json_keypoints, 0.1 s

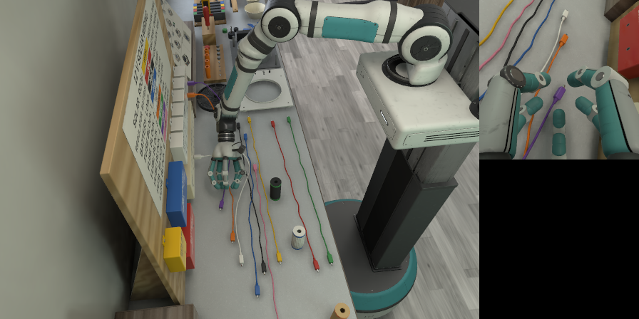R 595 40 76, 8 79 -61, 93 -28 -25, 46, tips 0 -31 147, 29 -10 146, 18 25 146, -18 25 147, -30 -9 147. Base. Camera 561 767 1059, -1 -65 -76, -100 8 -5
{"arm": {"points": [585.8, -53.9, 149.7, 564.5, 49.8, 84.2, 625.7, 31.0, 67.9], "thumb": [0.0, -30.9, 146.7], "index": [29.2, -9.9, 146.2], "middle": [18.4, 25.1, 146.4], "ring": [-18.4, 25.0, 146.7], "little": [-29.8, -9.4, 146.7]}, "base": [0.0, 0.0, 0.000]}

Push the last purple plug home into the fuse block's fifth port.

{"arm": {"points": [592.9, -38.1, 136.8, 578.8, 66.8, 71.3, 638.4, 43.9, 55.0], "thumb": [0.0, -31.0, 146.7], "index": [29.3, -10.0, 146.1], "middle": [18.4, 24.6, 146.3], "ring": [-17.8, 24.7, 146.5], "little": [-29.5, -9.2, 146.6]}, "base": [0.1, 0.0, 0.000]}
